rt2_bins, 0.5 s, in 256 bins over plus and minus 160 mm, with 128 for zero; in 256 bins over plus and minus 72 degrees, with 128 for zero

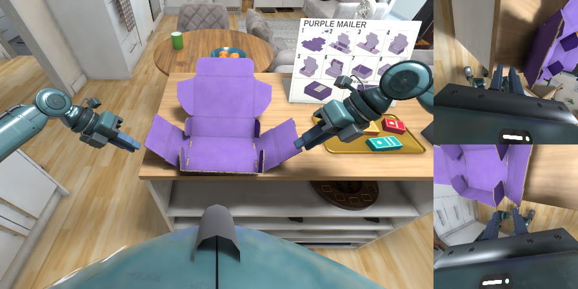R 427 -212 1006, 7 50 -86, 28 -84 -47, 28. L 487 244 925, 10 -59 -80, -5 -81 59, 14. Base. Head 0 49. Camera 108 0 1366, 66 0 -75, 0 -100 0

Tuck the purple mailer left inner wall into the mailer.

0 157 159 129 104 116 182 34 142 123 129 118 127 131 171 128 128 128 128 128
